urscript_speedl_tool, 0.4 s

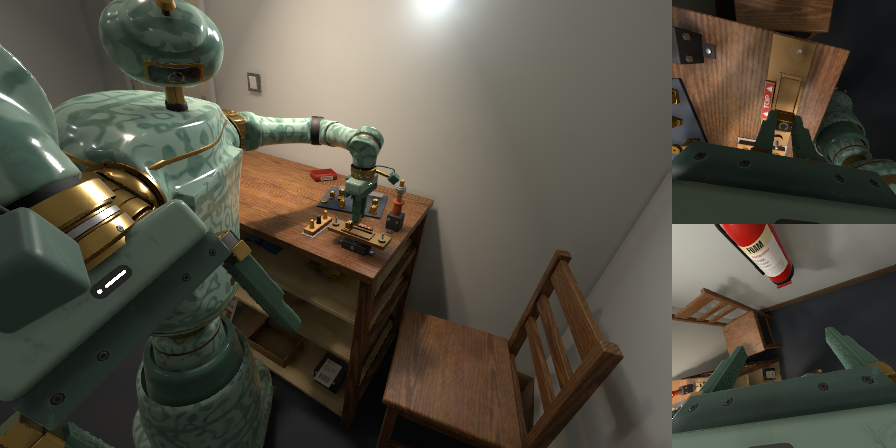R -59 205 121, 58 81 -6, -47 27 -84, 110. L 92 419 776, 0 100 1, -53 1 -85, 21. Base. Camera 532, 3 50 86, 100 -6 0

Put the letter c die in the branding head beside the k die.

speedl(in_tool([0.000, 0.000, 0.000, 0.00, 0.00, 0.00]), a=5) # right
rq_move(0) # right
speedl(in_tool([0.000, 0.003, 0.034, 0.00, -0.02, -0.02]), a=5) # left
rq_move(254) # left
set_base([0.000, 0.000, 0.000])
